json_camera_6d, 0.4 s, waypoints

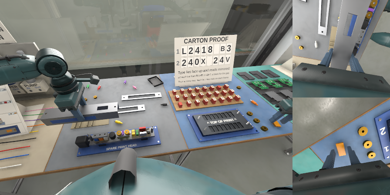R 644 112 559, 0 71 70, -99 -9 10, 39. L -249 57 449, 0 71 70, 15 70 -70, 49. Base. Head -8 45. Camera 1301, 0 -71 -71
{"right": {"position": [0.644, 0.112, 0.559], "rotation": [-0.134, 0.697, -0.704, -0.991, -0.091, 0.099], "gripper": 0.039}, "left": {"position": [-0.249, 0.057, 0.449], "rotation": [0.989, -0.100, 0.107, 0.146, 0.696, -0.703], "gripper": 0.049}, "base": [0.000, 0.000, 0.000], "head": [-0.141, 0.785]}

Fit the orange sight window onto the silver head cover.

{"right": {"position": [0.643, 0.124, 0.572], "rotation": [-0.135, 0.697, -0.704, -0.991, -0.097, 0.094], "gripper": 0.039}, "left": {"position": [-0.249, 0.057, 0.448], "rotation": [0.989, -0.100, 0.107, 0.147, 0.697, -0.702], "gripper": 0.039}, "base": [0.000, 0.000, 0.000], "head": [-0.140, 0.785]}
